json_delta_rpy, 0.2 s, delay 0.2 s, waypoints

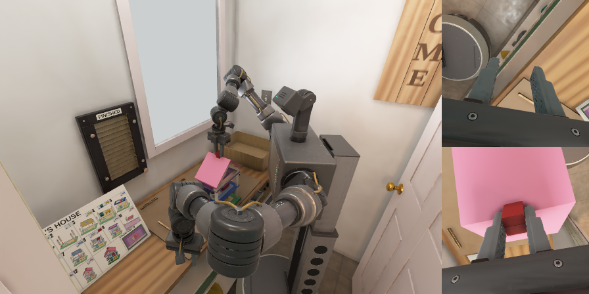R 391 -139 370, 0 0 -100, -86 52 0, 24. L 450 368 241, 0 0 -100, 99 -10 0, 40. Base. Camera 288 805 924, 9 -87 -48, -100 -9 -1

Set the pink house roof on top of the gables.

{"right": {"position": {"x": 0.7, "y": 2.1, "z": -5.6}, "grip": 0.12}, "left": {"position": {"x": 0.3, "y": 0.8, "z": 0.0}, "rotation": {"roll": -0.1, "pitch": 0.1, "yaw": -0.1}}, "base": {"forward": 0.0, "left": 0.0, "turn_left": 0.1}}
